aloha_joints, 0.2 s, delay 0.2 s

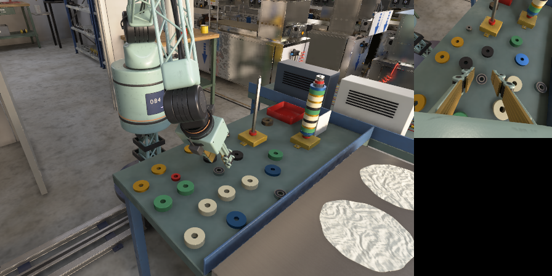R joints 22 54 98 32 57 25, 722 -125 65, -17 55 -82, 95 30 0, 55. Torso joints 162. Camera 1252 -669 609, -63 58 -52, 67 75 2
[0.392, 0.942, 1.710, 0.553, 0.991, 0.443, 0.31, 0.162]

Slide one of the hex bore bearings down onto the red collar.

[0.392, 0.980, 1.705, 0.564, 0.962, 0.422, 0.31, 0.162]
